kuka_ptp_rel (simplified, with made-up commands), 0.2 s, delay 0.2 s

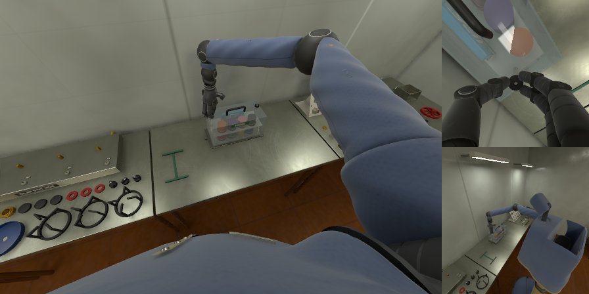R joints 89 12 -103 72 -77 3 -2, 880 23 218, 0 0 -100, -89 46 0, 16, tips 0 -22 177, 15 15 177, -15 19 177. Torso joints 941. Base. Head -2 54. Camera 134 -6 896, 58 -2 -81, -4 -100 0

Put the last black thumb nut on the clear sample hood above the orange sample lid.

PTP_REL {A1 -1.72, A2 0.14, A3 3.19, A4 -0.72, A5 -2.30, A6 -2.08, A7 20.19}
GRIP(1.6)
